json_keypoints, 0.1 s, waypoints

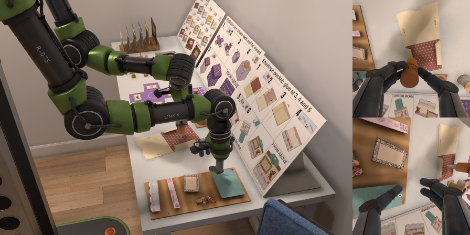R 518 -145 859, -9 46 -88, -17 87 47, 36, tips 0 -27 145, 12 26 146, -12 26 146. L 469 36 898, 0 -3 -100, 10 99 -3, 21, tips 0 19 145, 12 -18 146, -12 -19 147. Base. Camera 258 -944 1609, 16 80 -57, 98 -21 -3
{"right": {"points": [528.5, -200.3, 964.5, 522.7, -169.3, 845.4, 513.1, -120.4, 871.9], "thumb": [0.0, -27.5, 145.2], "index": [11.5, 26.1, 146.2], "middle": [-11.5, 26.1, 146.2]}, "left": {"points": [469.1, 39.7, 1017.6, 471.5, 56.1, 897.1, 467.3, 15.8, 898.3], "thumb": [0.0, 19.0, 145.0], "index": [11.5, -18.1, 146.3], "middle": [-11.5, -19.2, 146.5]}, "base": [0.0, 0.0, 0.000]}

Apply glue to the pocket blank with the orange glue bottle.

{"right": {"points": [528.9, -199.8, 964.9, 522.2, -169.1, 845.6, 513.1, -119.8, 872.5], "thumb": [0.0, -28.0, 145.1], "index": [11.5, 26.2, 146.0], "middle": [-11.5, 26.2, 146.0]}, "left": {"points": [525.9, 98.2, 1060.9, 527.6, 107.4, 940.6, 524.7, 81.2, 941.4], "thumb": [0.0, 5.0, 139.9], "index": [11.5, -5.2, 141.5], "middle": [-11.5, -5.7, 142.0]}, "base": [-0.3, 0.1, 0.000]}
